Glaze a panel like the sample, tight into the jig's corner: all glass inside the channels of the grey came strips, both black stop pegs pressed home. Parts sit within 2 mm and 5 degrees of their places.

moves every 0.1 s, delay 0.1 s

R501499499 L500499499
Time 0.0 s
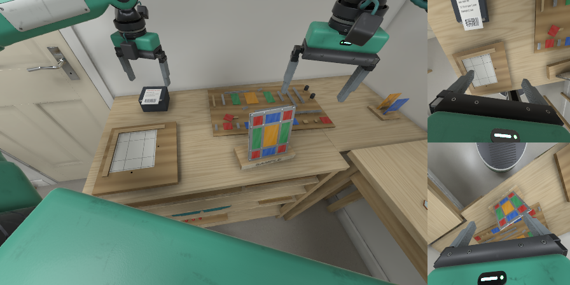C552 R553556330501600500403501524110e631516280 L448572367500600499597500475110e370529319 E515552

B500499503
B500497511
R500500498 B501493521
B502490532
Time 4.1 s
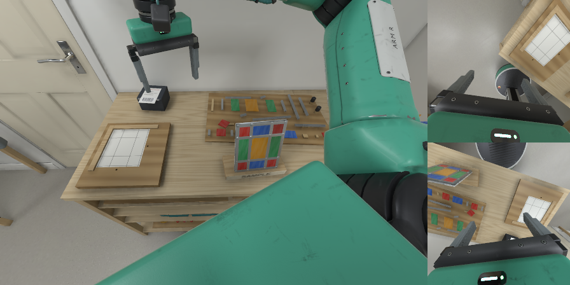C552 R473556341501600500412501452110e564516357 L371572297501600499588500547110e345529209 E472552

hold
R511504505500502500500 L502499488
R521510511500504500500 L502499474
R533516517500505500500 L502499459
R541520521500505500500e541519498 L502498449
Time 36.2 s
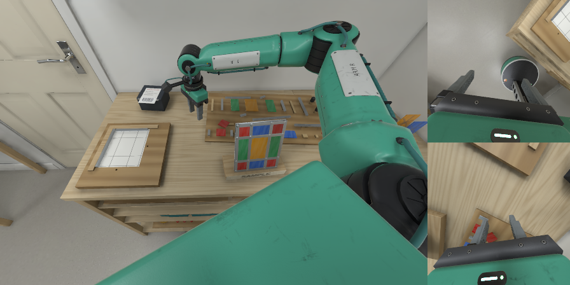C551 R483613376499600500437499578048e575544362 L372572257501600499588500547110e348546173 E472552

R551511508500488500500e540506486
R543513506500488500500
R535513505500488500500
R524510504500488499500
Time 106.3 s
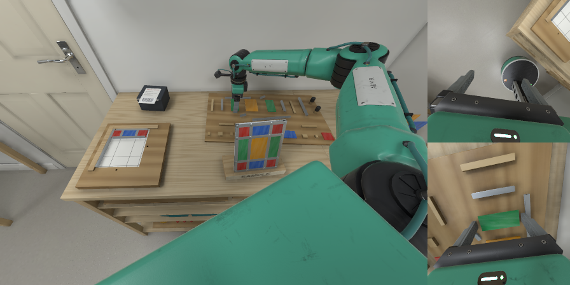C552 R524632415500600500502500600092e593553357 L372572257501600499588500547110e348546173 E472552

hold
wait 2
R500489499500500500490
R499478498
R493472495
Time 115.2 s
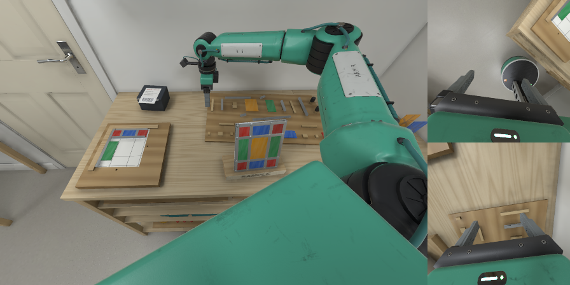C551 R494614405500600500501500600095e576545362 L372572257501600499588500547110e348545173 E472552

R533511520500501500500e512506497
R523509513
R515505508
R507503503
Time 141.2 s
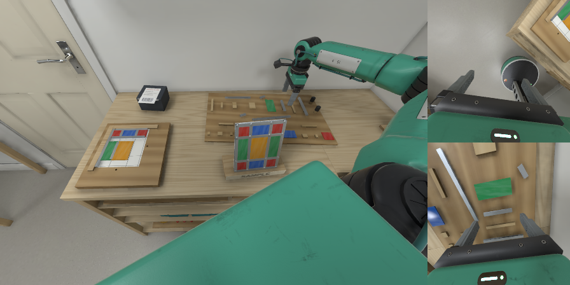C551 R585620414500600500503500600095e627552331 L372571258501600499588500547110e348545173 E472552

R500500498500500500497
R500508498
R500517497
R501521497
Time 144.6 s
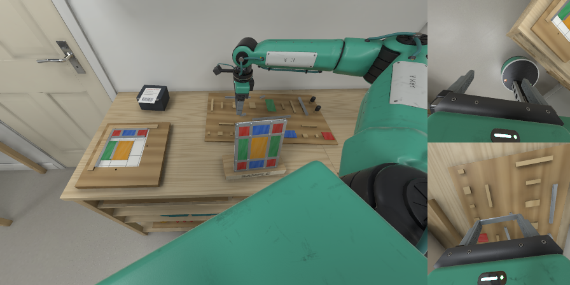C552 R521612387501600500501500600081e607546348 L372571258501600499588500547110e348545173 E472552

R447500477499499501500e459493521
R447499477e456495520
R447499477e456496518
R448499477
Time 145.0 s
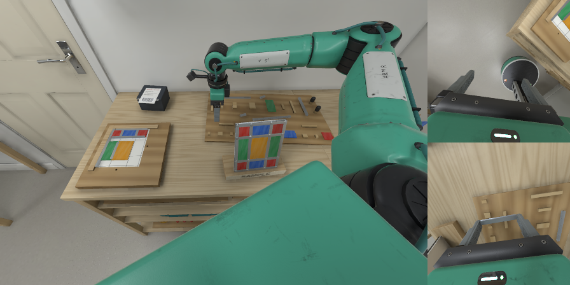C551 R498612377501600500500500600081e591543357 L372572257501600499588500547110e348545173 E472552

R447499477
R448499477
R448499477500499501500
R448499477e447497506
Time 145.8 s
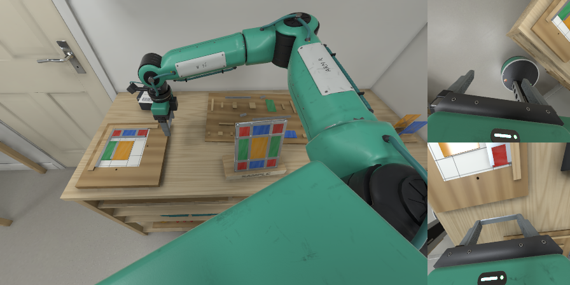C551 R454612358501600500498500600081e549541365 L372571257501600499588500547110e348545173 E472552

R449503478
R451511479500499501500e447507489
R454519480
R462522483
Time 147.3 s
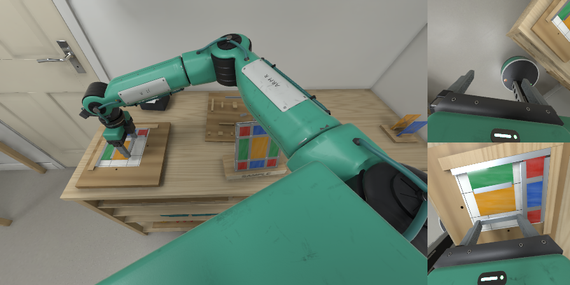C551 R420624344500600500496500600081e511549356 L372571257501600499588500547110e349545173 E472552

hold
hold
R501504499
R502508499
R502510499
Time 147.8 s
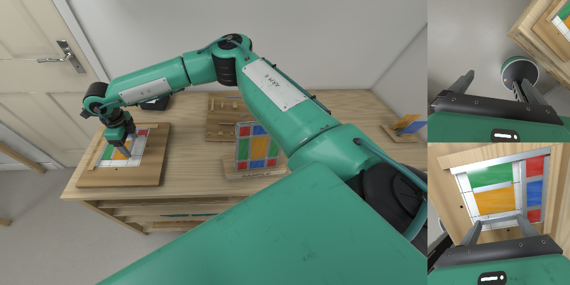C551 R420625344500600500496500600081e511549357 L372571257501600499588500547110e349545173 E472552

R501508500
R501507500
R501505500
hold
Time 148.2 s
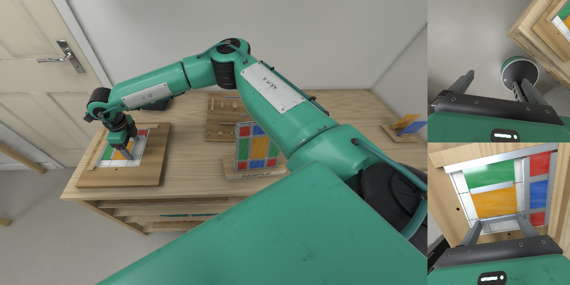C551 R421629344500600500496500600081e511551357 L372571257501600499588500547110e349545173 E472552

hold
R501500499499501500510
R501500499499501500506
R502500499500500500500
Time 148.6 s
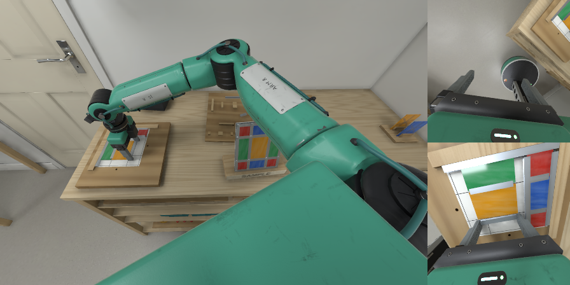C551 R421630344500600500497500600089e511552357 L372571257501600499588500547110e349545173 E472552

hold
hold
R501499500
hold
hold
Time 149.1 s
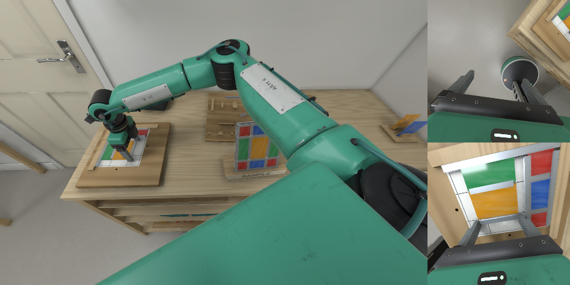C551 R421630344500600500497500600087e511552357 L372571257501600499588500547110e349545173 E472552

hold
R501489500
R503478500
R510473504
R519475508
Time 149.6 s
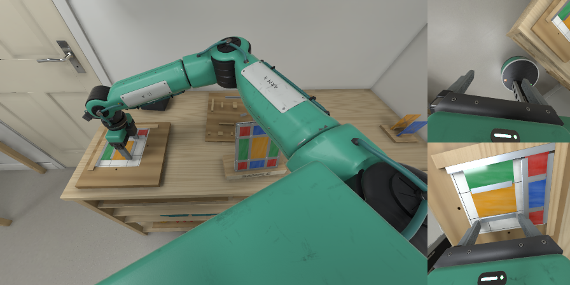C551 R421626344500600500497500600087e512550357 L372571257501600499588500547110e349545173 E472552

R531475513
R540476518
R547481521500501500500
R550487522
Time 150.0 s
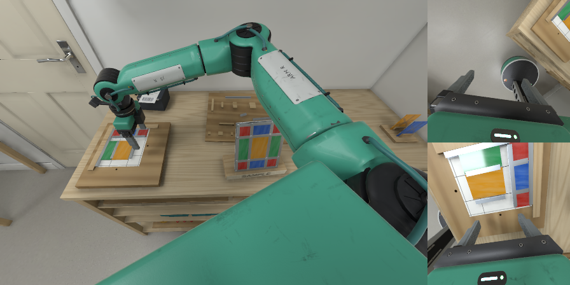C551 R432616349500600500497500600087e524544361 L372571257501600499588500547110e349545173 E472552

R551494523e548494508
R551498523e547495505
R552499523
R553499523499501500500
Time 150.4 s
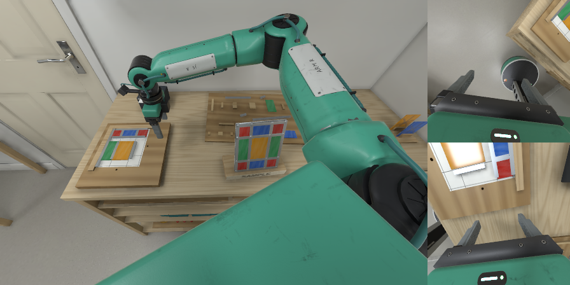C551 R452613359500600500498500600087e545541364 L372571257501600499588500547110e348545173 E472552

R553499524
R552500523500501499500
R552500523
R552499523e546501491
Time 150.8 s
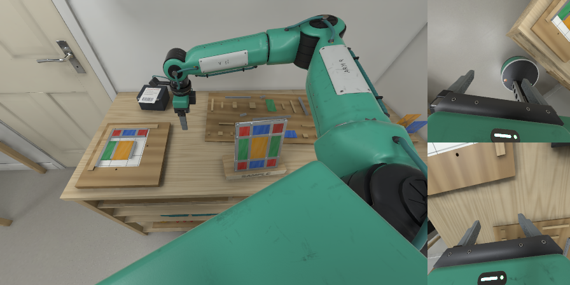C552 R474613369500600500499500600087e566542364 L372571257501600499588500547110e348545173 E472552

R552499524e544500489
R551499523500501500500
R552500523
R552499523
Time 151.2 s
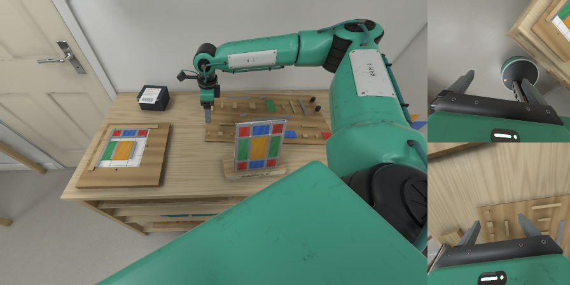C551 R495613379500600500499500600087e585543359 L372572257501600499588500547110e348545173 E472552

R552499523
R551499523e533502483
R551500523
R551499523501501499500
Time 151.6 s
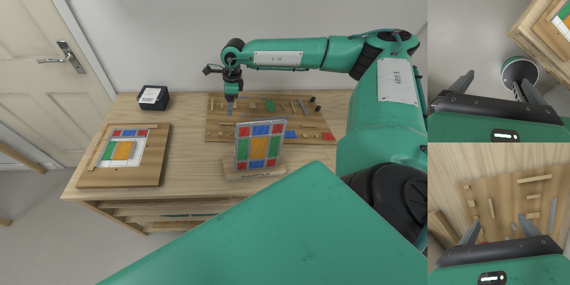C552 R516613389500600499500501600087e602545352 L372572257501600499588500547110e348545173 E472552

R552500523
R551500523500501500500
R552500523
R551502523e516502487
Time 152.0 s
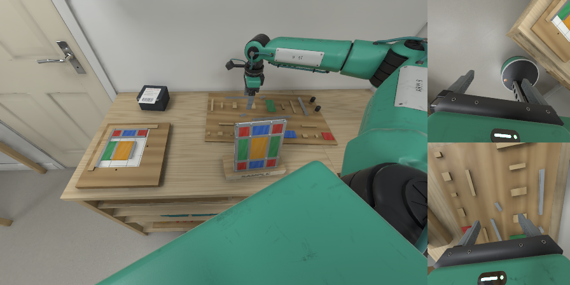C551 R537613399500600500501500600087e613548345 L372572257501600499588500547110e348545173 E472552

R550506522
R547510521
R542512518500501499500
R534512515
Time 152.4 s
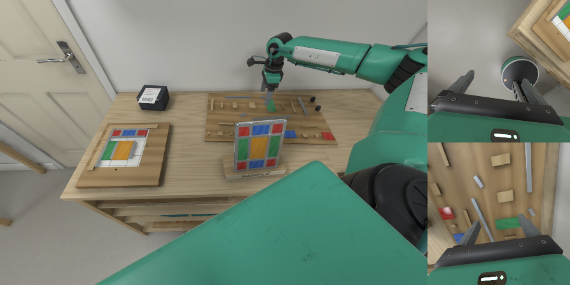C551 R560616410500600499501501600087e620550339 L372571258501600499588500547110e348545173 E472552

R523509510
R514505505
R506502502
hold
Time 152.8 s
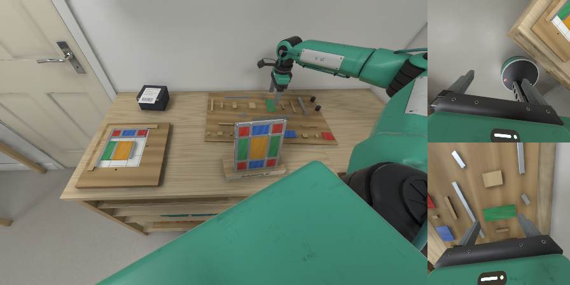C552 R568620414500600499502501600087e621551338 L372571258501600499588500547110e348545173 E472552

R500499499
hold
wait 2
R499498499
hold
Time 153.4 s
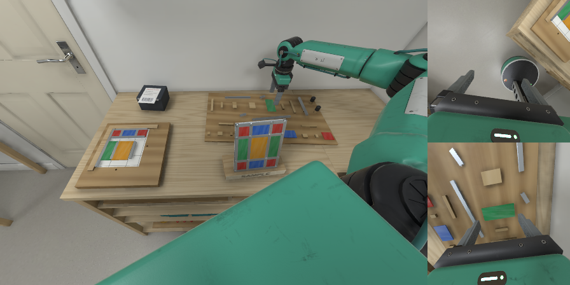C551 R569620415500600499502501600087e621551338 L372571258501600499588500547110e348545173 E472552

hold
R499499499
hold
hold
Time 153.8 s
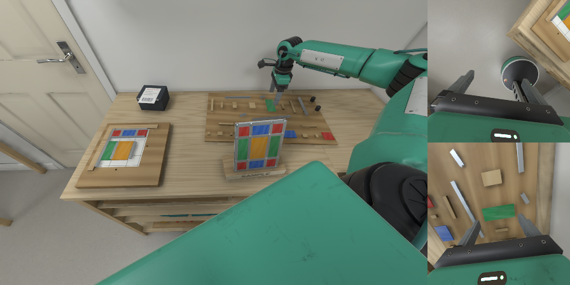C551 R568620415500600499502501600087e621551338 L372571258501600499588500547110e348545173 E472552

R500508498501501500513
R500518498
R500522498
R500520499
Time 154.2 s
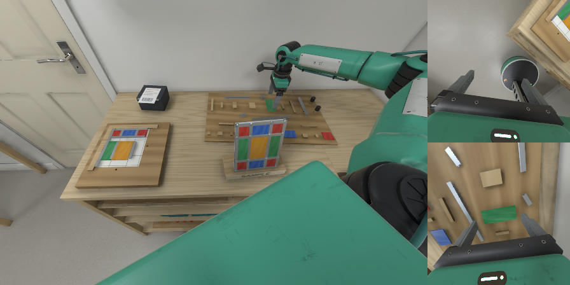C551 R568625414500600500503500600100e621552338 L372571258501600499588500547110e348545173 E472552

R500515499
R501511499
R500505499
hold
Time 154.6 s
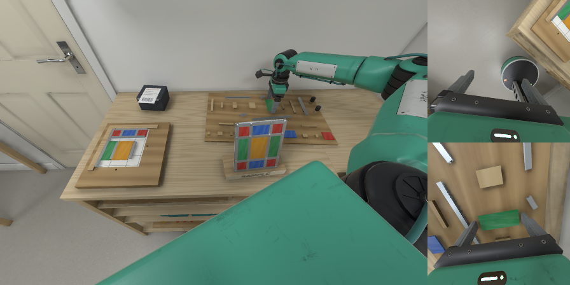C551 R568631414500600500503500600100e620553339 L372571258501600499588500547110e348545173 E472552

hold
hold
R501499499500500500482
hold
R500499499
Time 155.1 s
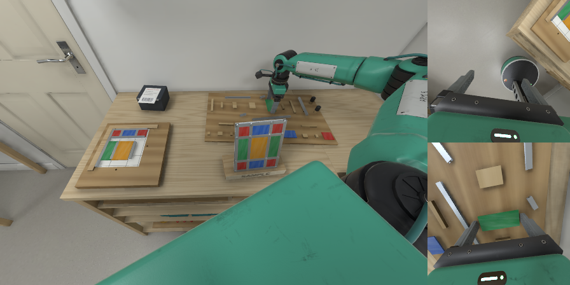C551 R568631414500600500503500600090e620554339 L372571258501600499588500547110e348545173 E472552

hold
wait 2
R500489499500500500490e499494500
R499478498
R492471496
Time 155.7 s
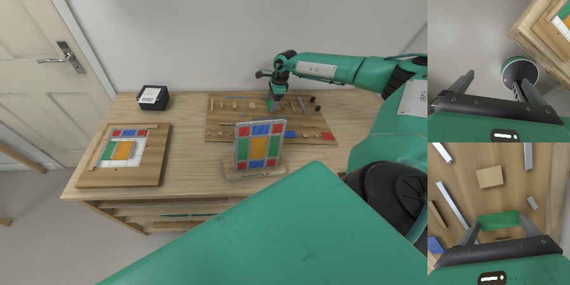C552 R568630414500600500503500600089e620553339 L372571257501600499588500547110e348545173 E472552

R485472492
R473472487500499500500
R464473482
R456479478
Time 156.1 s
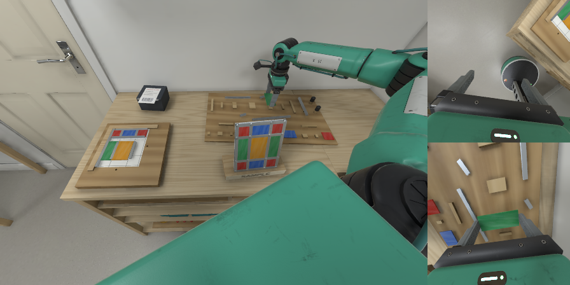C551 R562619411500600500502500600089e620550339 L372571258501600499588500547110e348545173 E472552

R452486476
R451493475e484492513
R451497475500499501500e479491516
R451499475
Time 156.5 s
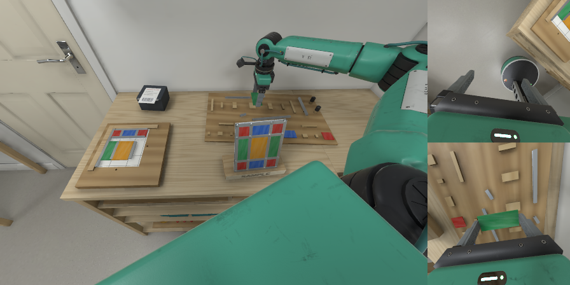C551 R540613400501600500502500600089e613547344 L372571258501600499588500547110e348545173 E472552

R450499475
R450499475
R450499475500499500500
R451500475e466495519
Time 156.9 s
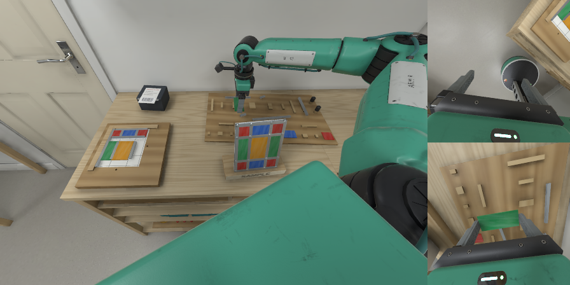C551 R522613391500600501501499600089e605545350 L372571257501600499588500547110e348545173 E472552

R451499475e464493518
R451498475499499501500e462494517
R451499475e460496516
R450499476e457496515
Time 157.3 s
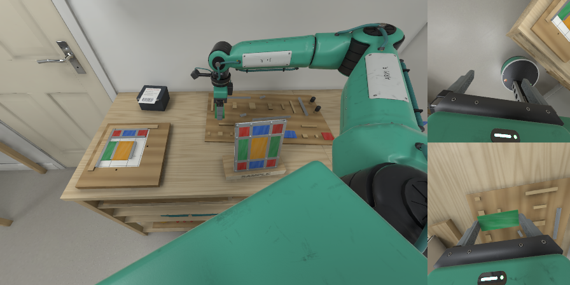C551 R501613381501600500500500600089e591543357 L372572257501600499588500547110e348545173 E472552

R450499476
R451499475
R451499475
R451499475500499501500
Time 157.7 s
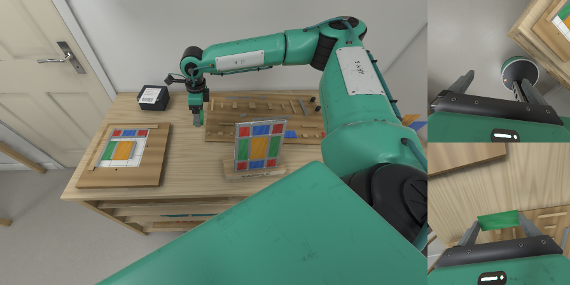C552 R481613371501600500500500600089e572542363 L372572257501600499588500547110e348545173 E472552

R451499475e449496504
R452499475e450498502
R452499476e448499499
R452501476e449503497
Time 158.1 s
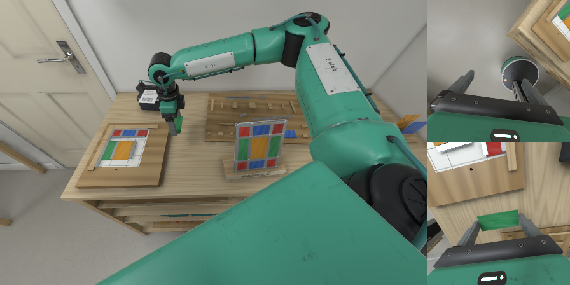C551 R457613359500600500499500600089e547541364 L372572257501600499588500547110e348546173 E472552

R452504476500499500500e448504494
R455511477e452510493
R459519479501499501500e454513491
R467523483
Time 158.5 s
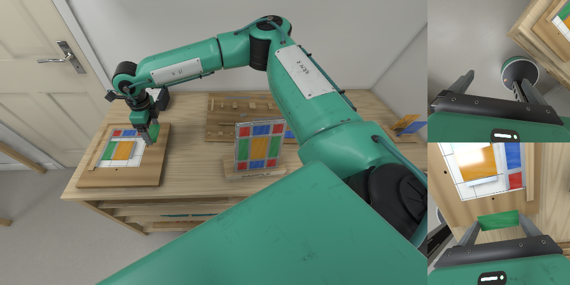C551 R437617349501600500498500600089e526544362 L372572257501600499588500547110e349546173 E472552

R475522486
R483516491
R490509494
R496503497
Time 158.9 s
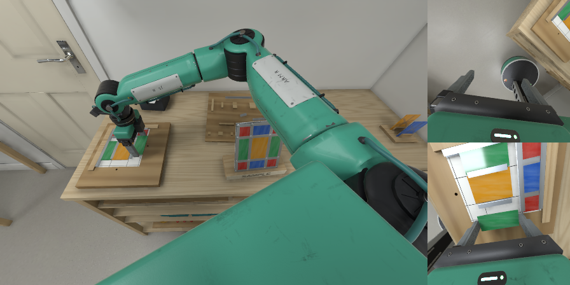C551 R428624345500600500497500600089e518548359 L372571257501600499588500547110e349545173 E472552

hold
hold
R502499500500499500500
hold
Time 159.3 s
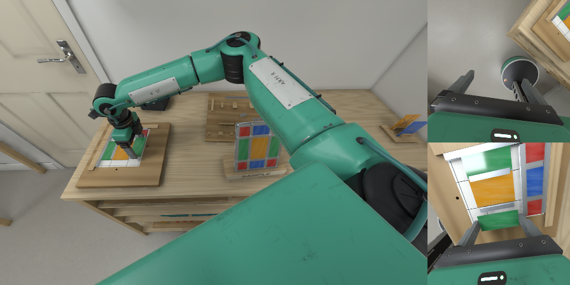C551 R426625344500600500497500600089e516548359 L372571257501600499588500547110e349545173 E472552

R502502500
R502507500
R502510500
R502510499
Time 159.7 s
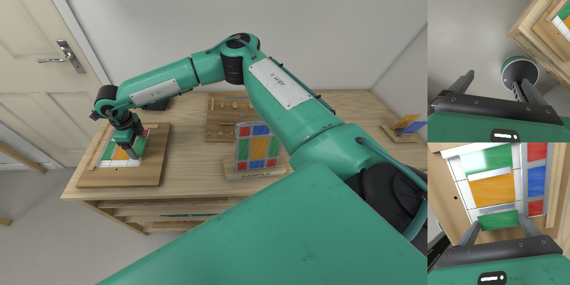C551 R427627344500600500497500600089e516549359 L372571257501600499588500547110e349545173 E472552

R500507499
R497503499
R495500500
R495499499
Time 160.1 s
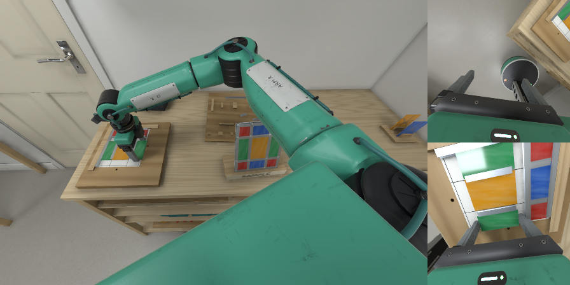C551 R426630344500600500497500600089e515551359 L372571257501600499588500547110e349545173 E472552

R496499499
R496499499
R497499500499500500500
hold
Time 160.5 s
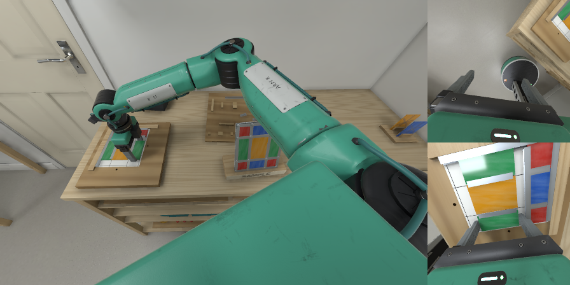C551 R423630344500600500496500600089e513552358 L372571257501600499588500547110e349545173 E472552

hold
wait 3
R503500500
hold
hold
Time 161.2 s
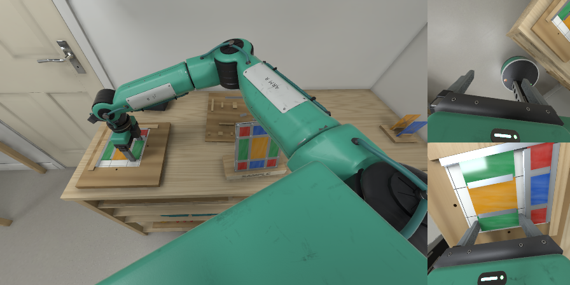C551 R423630344500600500496500600089e513552358 L372571257501600499588500547110e349545173 E472552

hold
R502500499500500500510
R502500499500500500506
hold
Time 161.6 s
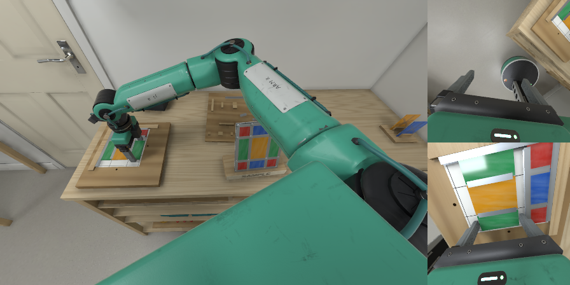C551 R424630344500600500496500600099e513552358 L372571257501600499588500547110e349545173 E472552

R501499500
hold
hold
R501489500
R502479501
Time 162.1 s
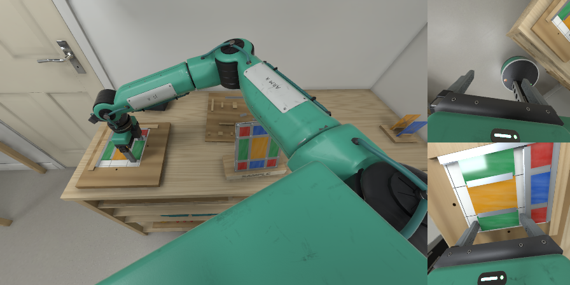C551 R424630344500600500496500600095e513552358 L372571257501600499588500547110e349545173 E472552

R508474505
R516476510
R525476519
R533476526
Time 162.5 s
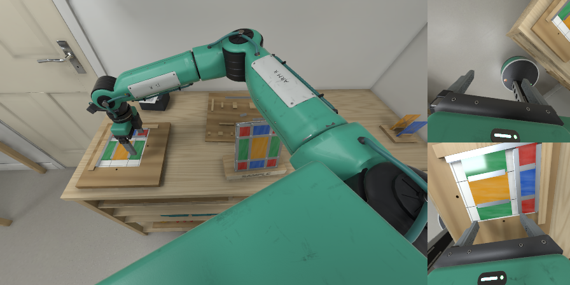C551 R428620347500600500496500600095e518547359 L372571257501600499588500547110e349545173 E472552

R539481531
R542486533
R543493533
R543497534e539497505
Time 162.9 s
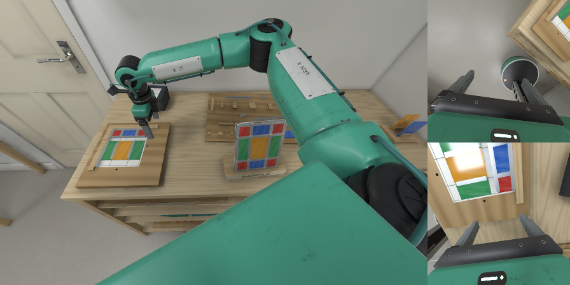C551 R443613360500600500496500600095e534543363 L372571257501600499588500547110e348545173 E472552

R544500534
R544499534
R544499534
R544499534
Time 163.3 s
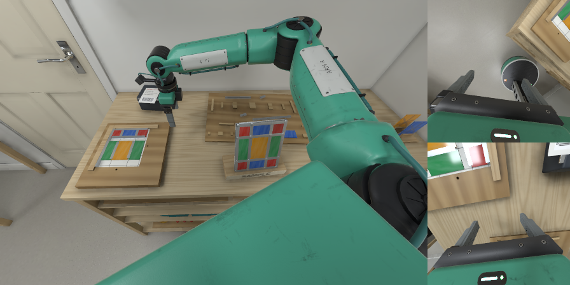C551 R463613377500600500496500600095e555543365 L372571257501600499588500547110e348545173 E472552

R543500534500501500500
R544500534
R544500534e528499496
R543499534e527499495
